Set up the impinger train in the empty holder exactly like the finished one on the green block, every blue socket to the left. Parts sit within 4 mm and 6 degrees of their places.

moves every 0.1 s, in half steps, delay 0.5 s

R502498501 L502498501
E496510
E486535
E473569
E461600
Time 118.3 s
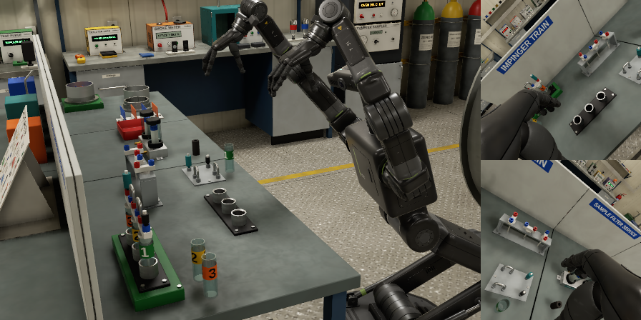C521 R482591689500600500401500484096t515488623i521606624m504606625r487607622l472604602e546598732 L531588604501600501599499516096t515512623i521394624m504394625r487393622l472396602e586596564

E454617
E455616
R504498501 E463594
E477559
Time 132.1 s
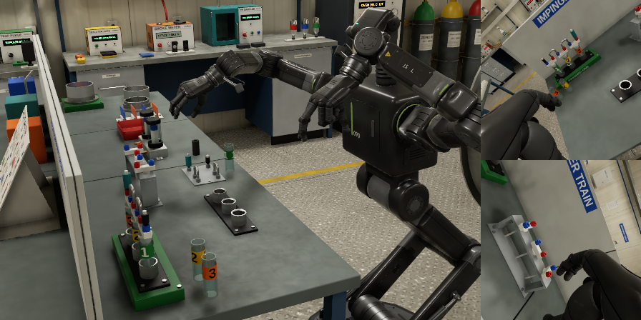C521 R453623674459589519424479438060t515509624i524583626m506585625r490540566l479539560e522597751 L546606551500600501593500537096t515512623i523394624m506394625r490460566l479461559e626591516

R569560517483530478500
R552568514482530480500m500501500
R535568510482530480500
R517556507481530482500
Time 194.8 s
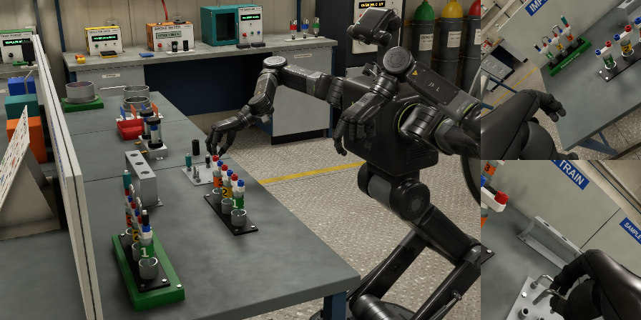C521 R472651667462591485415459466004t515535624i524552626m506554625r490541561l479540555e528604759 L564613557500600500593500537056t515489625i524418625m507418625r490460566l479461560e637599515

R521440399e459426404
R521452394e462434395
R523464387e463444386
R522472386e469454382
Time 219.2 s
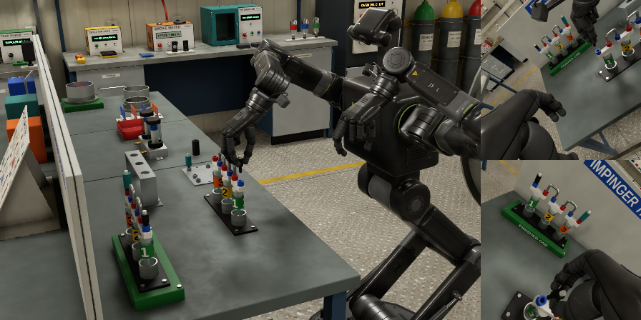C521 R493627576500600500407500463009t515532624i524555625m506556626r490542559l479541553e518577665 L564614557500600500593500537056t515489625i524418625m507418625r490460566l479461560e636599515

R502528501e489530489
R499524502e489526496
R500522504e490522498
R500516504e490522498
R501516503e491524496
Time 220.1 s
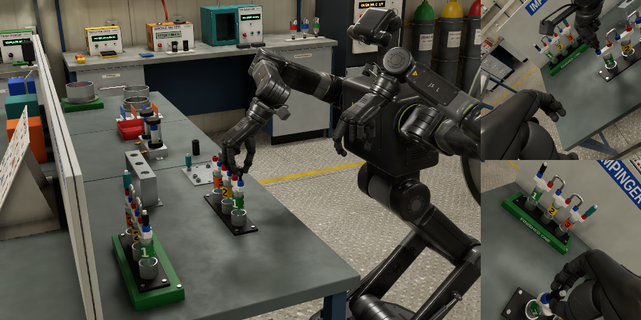C521 R493634575500600504407501463009t515532624i524555625m506556626r490541559l479541554e516583663 L564614557500600500593500537056t515489625i524418625m507418625r490460566l479461560e636599515

hold
Rt500506498
hold
Rt500503499i500499499m500498499
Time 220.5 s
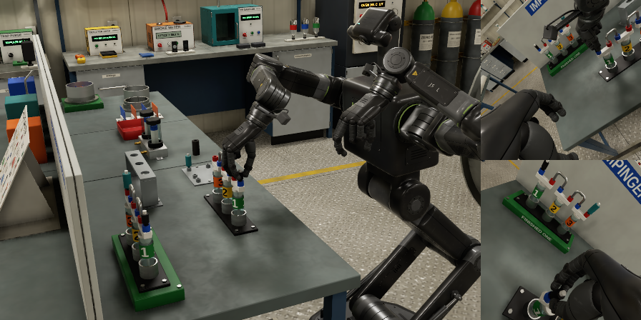C521 R493637575499600504407501463009t515532624i523555625m506556626r490541559l479541554e514587663 L564614557500600500593500537056t515489625i524418625m507418625r490460566l479461560e636599515

R501498503t500500501i500499500m500499500
Rt500499500i500501500m500501500e498508499
Rt500498500i500502500m500502500
R501494503t500498500i500503500m500503500
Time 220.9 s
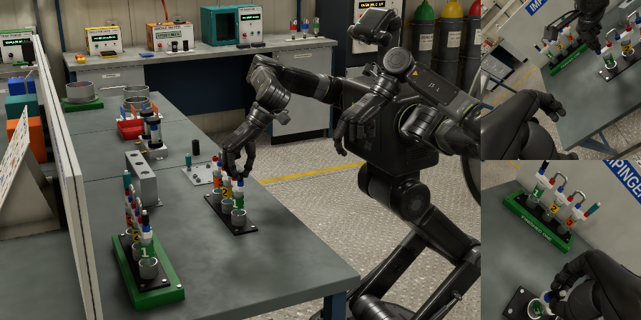C521 R493637575499600504407501463009t515532624i524555625m506556626r490541559l479541554e514588663 L564614557500600500593500537056t515489625i524418625m507418625r490460566l479461560e636599515

R501486503t500497500i500503500m500503500e500506496
R501474503t500493500i500511500m500511500r500500502l500500502e502500494
R501462503t501488500i500515500m500515500r500498503l500498503e505494493
R496456511i500514500m500514499r500498503
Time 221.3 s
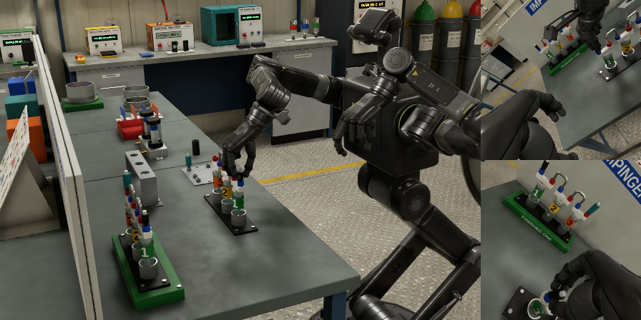C521 R493637575500600504407501463012t514530625i524556625m506557626r490541559l479541554e513589663 L564614557500600500593500537056t515489625i524418625m507418625r490460566l479461560e636599515

R491460529t500495500r500499503l501498503
R478468556
R466474586497500501500t500501500r500500502
R456482605r500500502l500500501e468492601
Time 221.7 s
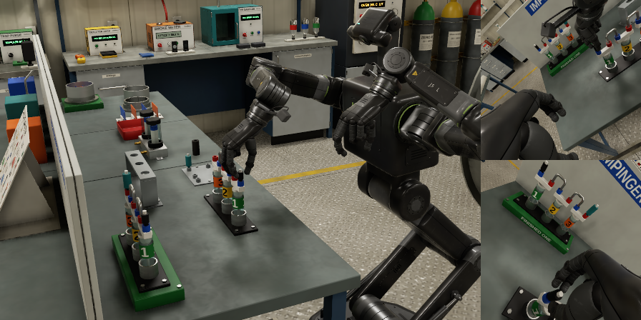C521 R493633575500600504407501463028t515523625i524566625m506567626r490541561l478540555e513588663 L564614557500600500593500537056t515489625i524418625m507418625r490460566l479461560e636599515

R452488614e472498609
R451492618l500501501e478502610
R452496616e484510612
R452498616e491512610
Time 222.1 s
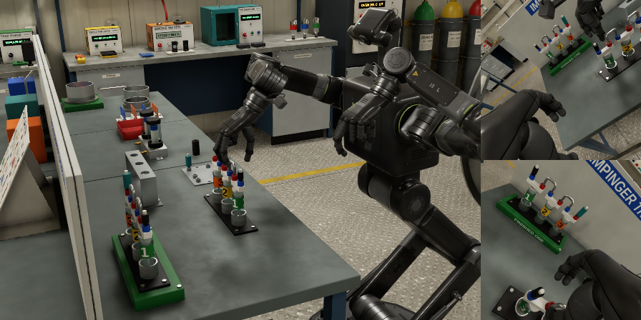C521 R489626584499600504407501463042t515518625i524574625m506575625r490540564l479538558e510586672 L564614557500600500593500537056t515489625i524418625m507418625r490460566l479461560e636599515

R452502616499500497500e496518608
R451502618e502522608
R451504618e510520605
R453508617500500500500
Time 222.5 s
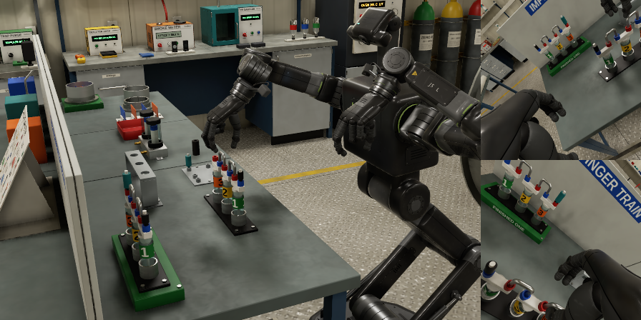C521 R481625603499600503407500463041t515519625i524574625m506575625r490540565l479539559e506586688 L564614557500600500593500537056t515489625i524418625m507418625r490460566l479461560e636599515

R454510615
R452514616
R452520615498500499500
R453526613e532528582
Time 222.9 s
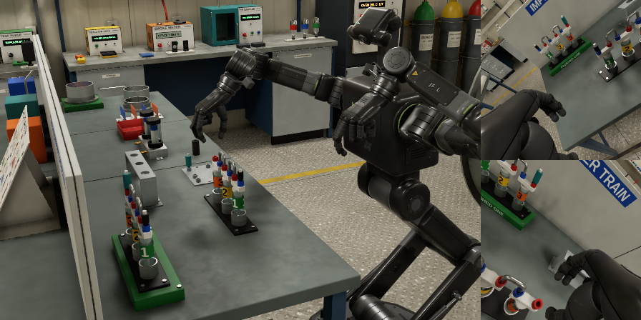C521 R471625625500600502407500463041t515519625i524574625m506575625r490540566l479539559e505589709 L564614557500600500593500537056t515489625i524418625m507418625r490460566l479461560e636599515

R454532611
R455540609
R457554603
R462568590
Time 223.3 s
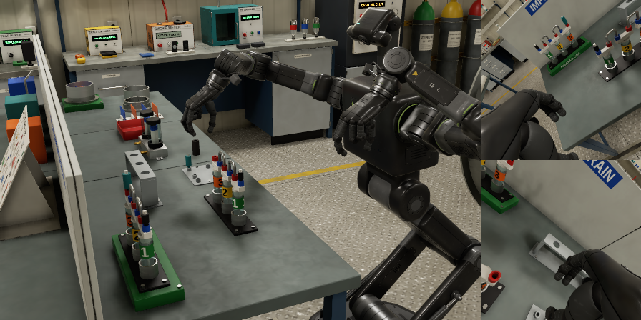C521 R462628648500600502407500463041t515519625i524574625m506575625r490540566l479539559e509595728 L564614557500600500593500537056t515489625i524418625m507418625r490460566l479461560e636600515

R469582574
R478582549497500501500
R489570528
R496546511
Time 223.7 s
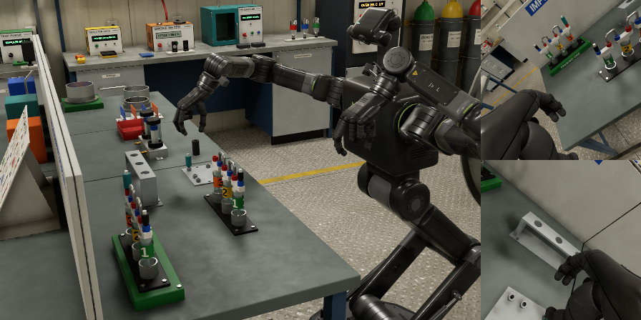C521 R453635669500600501407500463041t515519625i524574625m506575625r490540566l479539559e515601743 L564614557500600500593500537056t515489625i524418625m507418625r490460566l479461560e636600515

hold
R501504498
hold
hold
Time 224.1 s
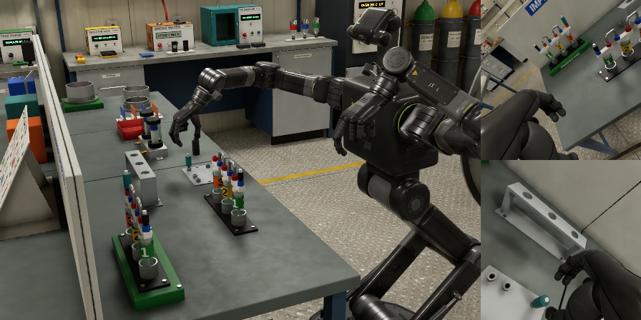C521 R447652682500600500407500463041t515519625i524574625m506575625r490540566l479539559e520610752 L564614557500600500593500537056t515489625i524418625m507418625r490460566l479461560e636600515

hold
hold
R501498498
R501498496
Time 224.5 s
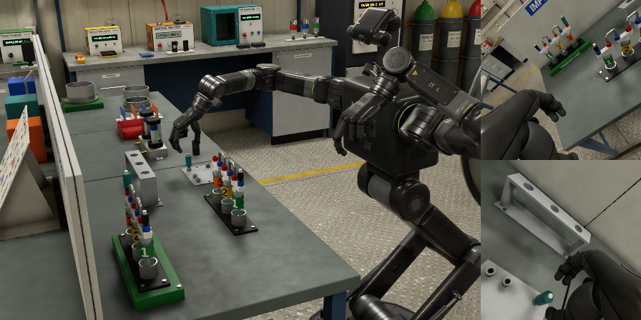C521 R447655682500600500407500463041t515519625i524574625m506575625r490540566l479539559e521611752 L564614557500600500593500537056t515489625i524418625m507418625r490460566l479461560e636599515

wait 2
R500498500
hold
R500500500t500504500i500497500m500498500
R502514501t500506500i500495500m500496500e500496500
R502530501i500495500m500496500
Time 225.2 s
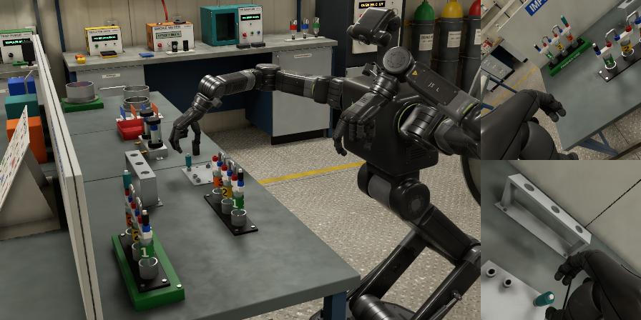C521 R447655682500600500407500463041t515519625i524574625m506575625r490540566l479539559e520611752 L564614557500600500593500537056t515489625i524418625m507418625r490460566l479461560e636599515

R502544501t500505500i500495500m500496500
R499548502t500505500i500495500m500496500
R500538500t500505500i500495500m500496500
R500526500500502500500t500505500i500495500m500496500
R503512499t500505500i500495500m500496500
Rt500505500i500495500m500496500
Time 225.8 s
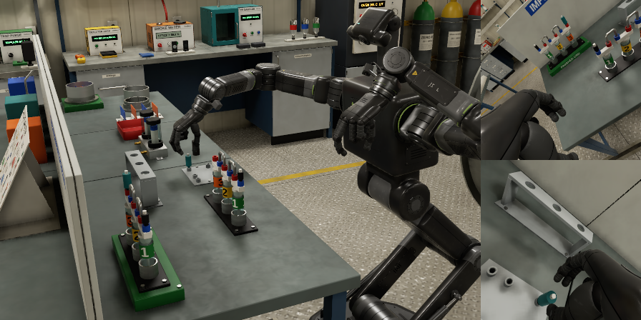C521 R447658682500600500407500463031t515524625i524569625m506571625r490540566l479539559e520611752 L564614557500600500593500537056t515489625i524418625m507418625r490460566l479461560e636600515

Rt500505500i500495500m500496500
Rt500500499i500499500m500496501
Rt500500499m500496500
Rt500506498i499496499m500499499
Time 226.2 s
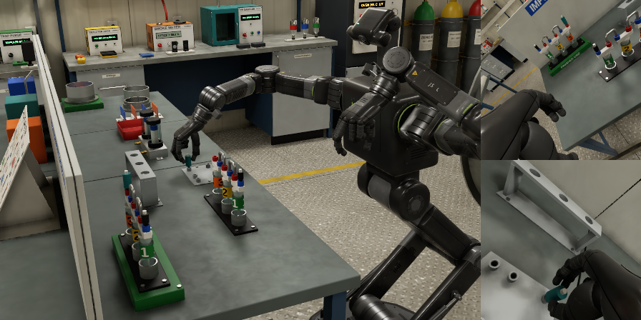C521 R447666682500600500407500463020t515530625i524563625m506566625r490540566l479539559e520613752 L564614557500600500593500537056t515489625i524418625m507418625r490460566l479461560e636600515

Rt501515497i499493498m500497498r500501498l500500498
R500498500t501518495i499491497m500496497r500500497l501500497
R500492500m500494497
R500486500t502514495m500493497r500500497l501501497
